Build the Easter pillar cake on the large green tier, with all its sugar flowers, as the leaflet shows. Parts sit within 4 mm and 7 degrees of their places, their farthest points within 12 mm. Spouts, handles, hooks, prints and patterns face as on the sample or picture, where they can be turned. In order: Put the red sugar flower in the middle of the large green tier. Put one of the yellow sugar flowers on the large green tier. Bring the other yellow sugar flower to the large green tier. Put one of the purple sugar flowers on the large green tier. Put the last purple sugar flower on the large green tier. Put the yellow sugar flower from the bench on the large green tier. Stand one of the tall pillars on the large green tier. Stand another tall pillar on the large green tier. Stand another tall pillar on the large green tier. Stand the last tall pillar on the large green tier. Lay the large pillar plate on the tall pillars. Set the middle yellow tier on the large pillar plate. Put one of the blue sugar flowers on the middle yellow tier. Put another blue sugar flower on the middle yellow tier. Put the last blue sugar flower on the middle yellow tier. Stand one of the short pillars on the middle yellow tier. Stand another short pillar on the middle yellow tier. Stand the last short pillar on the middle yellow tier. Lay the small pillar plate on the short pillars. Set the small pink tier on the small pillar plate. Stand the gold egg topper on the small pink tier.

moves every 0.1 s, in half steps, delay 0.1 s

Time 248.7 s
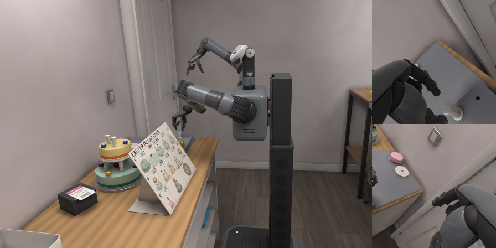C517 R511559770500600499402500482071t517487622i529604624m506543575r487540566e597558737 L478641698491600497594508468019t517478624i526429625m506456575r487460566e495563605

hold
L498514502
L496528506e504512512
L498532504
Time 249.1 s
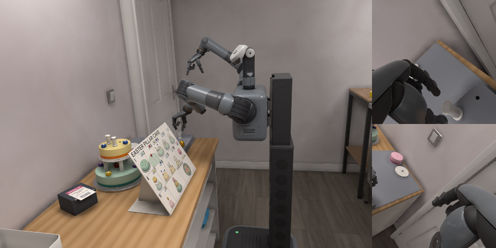C517 R511559770500600500402500482071t517487622i529604624m506543575r487540566e597558737 L478642698491600498594508468019t517478624i526429625m506456575r487460566e495564606

L500530502t500497500i500503500
L500526500t500492500i499508500
L500518500t500488500i499512500
L500508500t500491500i499509500
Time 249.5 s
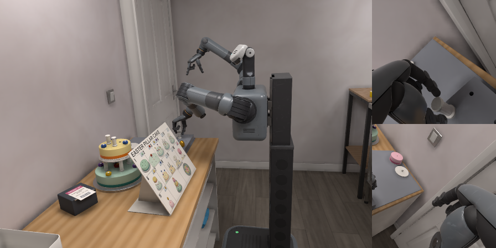C517 R511559770500600500402500482071t517487622i529604624m506543575r487540566e597558737 L477649699491600497594508468015t517476624i525432625m506456575r487460566e496567608

Lt500495499i499505499m500500499
Lt501490497i499510496m500500497r500500498
Lt502483494i499517493r500500497
Lm500500497
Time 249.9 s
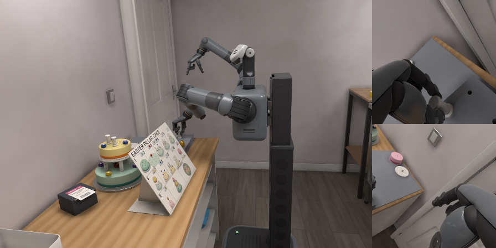C517 R511559770500600500402500482071t517487622i529604624m506543575r487540566e597558737 L477650699491600498594508468004t516469623i525439625m506456574r487460566e496568608

Lt503483495i498516494m500500497r500500497
Lt504484495m500500497r500500497
Lt505484495m500500497
L500496500m500500497r500500497
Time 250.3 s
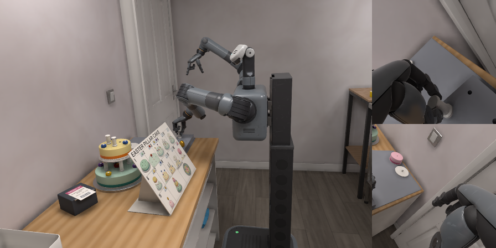C517 R511559770500600500402500482071t517487622i529604624m506543575r487540566e597558737 L477650699491600498594508468002t515467623i525440624m506456570r487460562e496568608

L500480500
L500460498i499517493m500500497r500499497
L494444490e499464482
L485438475
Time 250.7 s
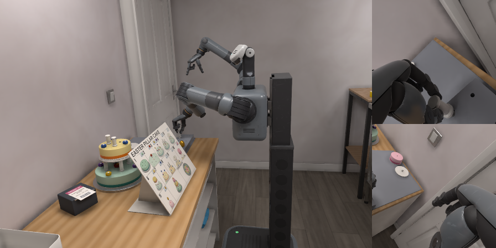C517 R511559770500600499402500482071t517487622i529604624m506543575r487540566e597558737 L477646699491600498594508468002t515467623i525440624m506456567r487460559e495566607

L466444445500498500500t505484495m500499498r500499499
L447452416e471458417
L436456401e474458405
L436458399498498500500r500499499e480466401
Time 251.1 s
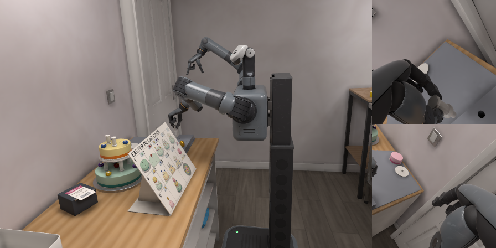C517 R511559771500600499402500482071t517487622i529604624m506543575r487540566e597558737 L470634688491600498595508469002t515467623i525440624m506455564r487458557e491557594

L438460399e488472399
L436460399498498500500e496476398
L436460399498496498500e502480400
L436460399e508484402
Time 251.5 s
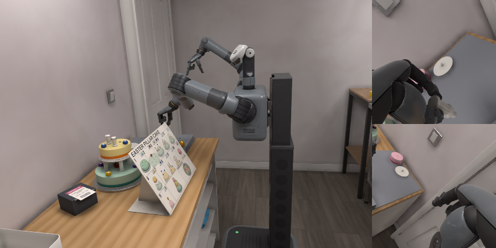C517 R511559770500600499402500482071t517487622i529604624m506543575r487540566e597558737 L456625666490599497595508470003t515467623i525440624m506455564r486457557e489550572

L436458397500498500500e516486405
L436460397500498500500e522490411
L438458399e525494417
L438458399498498500500t506484494e527498423
